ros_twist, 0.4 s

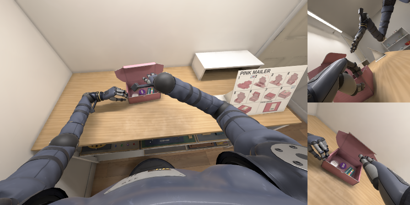R 500 -76 985, 14 0 -99, 99 2 14, 29, tips 55 104 74, 27 143 97, 4 153 102, -17 144 99, -40 123 85. L 573 101 868, 2 -79 -61, -1 61 -79, 22, tips 15 -28 125, 24 -66 125, 6 -65 125, -10 -40 66, -21 -39 60. Base. Head -10 55. Camera 120 -13 1413, 57 -10 -81, -18 -98 0

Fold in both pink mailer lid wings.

right_twist: {linear: {x: -0.010, y: -0.206, z: 0.007}, angular: {x: 0.01, y: 0.01, z: 0.00}}
right_gripper: {position: 0.029}
right_thumb: {thumb_x: 0.000, thumb_y: 0.000, thumb_z: 0.000}
right_index: {index_x: 0.000, index_y: 0.000, index_z: 0.000}
right_middle: {middle_x: 0.000, middle_y: 0.000, middle_z: 0.000}
right_ring: {ring_x: 0.000, ring_y: -0.003, ring_z: 0.003}
right_little: {little_x: 0.000, little_y: 0.000, little_z: 0.000}
left_twist: {linear: {x: -0.018, y: 0.102, z: 0.167}, angular: {x: -0.01, y: 0.05, z: 0.01}}
left_gripper: {position: 0.020}
left_thumb: {thumb_x: 0.000, thumb_y: 0.000, thumb_z: 0.000}
left_index: {index_x: 0.000, index_y: 0.000, index_z: 0.000}
left_middle: {middle_x: -0.001, middle_y: -0.016, middle_z: 0.004}
left_ring: {ring_x: 0.000, ring_y: 0.000, ring_z: 0.000}
left_little: {little_x: 0.000, little_y: 0.000, little_z: 0.000}
cmd_vel: {linear: {x: 0.000, y: 0.000}, angular: {z: 0.000}}
head: {pan: 0.00, tilt: 0.00}
